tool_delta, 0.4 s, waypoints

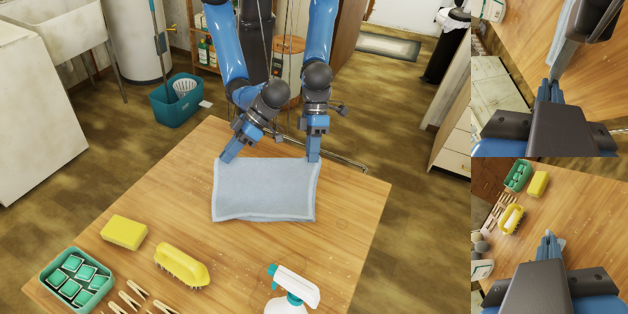R -30 640 646, -61 70 -37, -24 28 93, 5. L 214 647 650, -2 85 -53, -11 53 84, 7. Camera 805, 0 70 71, 100 0 0

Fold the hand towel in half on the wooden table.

R461573520510499507495 L491582519499499500501
